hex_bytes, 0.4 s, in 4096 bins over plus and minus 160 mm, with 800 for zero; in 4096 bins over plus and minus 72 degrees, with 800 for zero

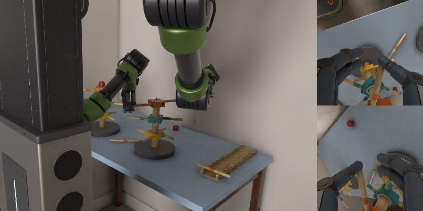R 147 347 1376, -19 86 46, 34 50 -80, 24, tips 0 -21 146, 12 20 146, -12 20 146. L -124 342 1216, -8 99 15, -41 -17 89, 24, tips 0 21 145, 12 -19 146, -12 -20 147. Base. Camera 582, 1 26 97, 100 -4 0

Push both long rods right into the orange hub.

8317FF809800800800CFB8008008008008008008008008008357FD803800800800D0E80080580F800800800800800800800800800
